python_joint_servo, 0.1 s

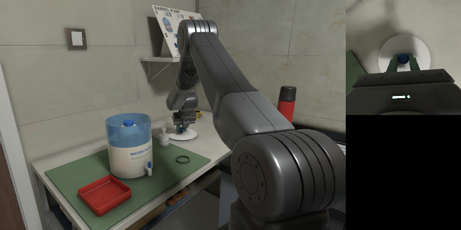R joints 21 68 58 -4 19 5, 758 -339 38, 53 -22 -82, -39 -92 0, 29. Torso joints 434. Camera -67 288 439, 78 -54 -30, -57 -82 -1
arm.servo_j([0.361, 1.188, 1.016, -0.069, 0.330, 0.096])
arm.gripper.move(0.029)
torso.move(0.434)

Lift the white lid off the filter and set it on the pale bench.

arm.servo_j([0.360, 1.191, 1.018, -0.086, 0.329, 0.118])
arm.gripper.move(0.000)
